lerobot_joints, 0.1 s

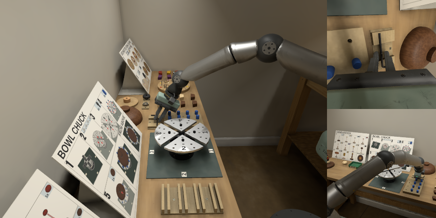R joints 35 65 15 58 6 34 -126, 752 -306 20, 48 5 -87, 88 0 48, 14. Torso joints 498. Base. Camera 715 541 556, 1 -87 -50, -100 0 -2
{"j1.pos": 34.8, "j2.pos": 65.1, "j3.pos": 15.3, "j4.pos": 58.0, "j5.pos": 5.8, "j6.pos": 34.2, "j7.pos": -126.3, "grip.pos": 13, "t1.pos": 497.9, "forward.pos": 0.0, "left.pos": 0.0, "turn_left.pos": 0.0}

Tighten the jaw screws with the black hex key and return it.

{"j1.pos": 34.8, "j2.pos": 65.1, "j3.pos": 15.3, "j4.pos": 58.0, "j5.pos": 5.8, "j6.pos": 34.3, "j7.pos": -126.2, "grip.pos": 13, "t1.pos": 497.9, "forward.pos": 0.1, "left.pos": 0.1, "turn_left.pos": 0.0}
